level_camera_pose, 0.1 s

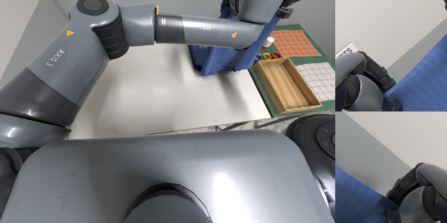R 432 241 527, -4 97 23, -17 -23 96, 3, tips 16 40 122, 25 58 125, 6 60 124, -13 55 122. L 235 253 500, 3 87 50, -7 50 -87, 3, tips 18 -40 122, 25 -60 125, 6 -59 125, -13 -52 121. Base. Head -3 69. Camera 604, 0 93 36, 100 0 0
R608560382496597523483477596003t500500500i500500500m500500500r500500500 L559563375503587550493550413003t500500500i500500500m500500500r500500500 B500500500 E500500

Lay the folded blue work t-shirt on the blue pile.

R607561385496597523483477596000t505529485i498480491m500490496r500499500 L558564378503587550493550414000t503471485i498522491m500512494r500501500
